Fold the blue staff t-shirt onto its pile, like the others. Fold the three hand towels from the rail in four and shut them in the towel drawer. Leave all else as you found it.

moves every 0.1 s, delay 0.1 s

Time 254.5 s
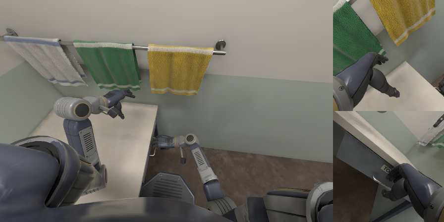C554 R489684306457590505410457511036t515522624i521572625m504572625r488573622l472575609e551634232 L455610334516596521470525408096t515512623i521395624m504394625r487393622l472396602e431631258 E509554

R494514499
R498515499
R500514499
R500512499
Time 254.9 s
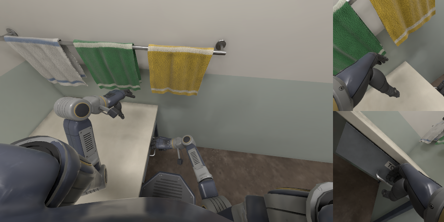C554 R487691306458591505410458510036t515522624i521572625m504572625r488573622l472575609e548634233 L455610334516596521470525408096t515512623i521395624m504394625r487393622l472396602e431631258 E509554

R500508500
R501504499
R501501499
hold
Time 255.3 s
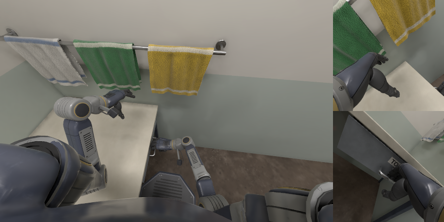C554 R487694306458591505410458510036t515522624i521572625m504572625r488573622l472575609e546634234 L455610334516596521470525408096t515512623i521395624m504394625r487393622l472396602e431631258 E509554

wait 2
R499499499t500502500m500499500r500497500l500497500
Rt501509498i500496499m500497499r500494500l500494500
R499498499t500504500i500496500m500495500l500495500
R498498500t500502500m500495500r500495500l500495500
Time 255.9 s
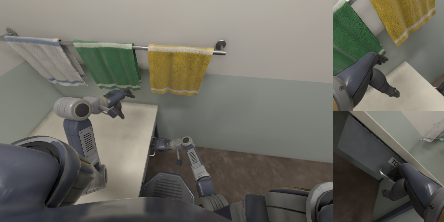C554 R486694306458591505410458510028t516527623i521570625m505570625r488569622l472571609e546634234 L455610334516596521470525408096t515512623i521395624m504394625r487393622l472396602e431631258 E509554

Rt499501501i500498501m499496500l500501500
R499499499i500496500m499495500r500495500
R499498499t500503500i500495500m500496500
R498498499t500504500i500495500m500495500r500495500
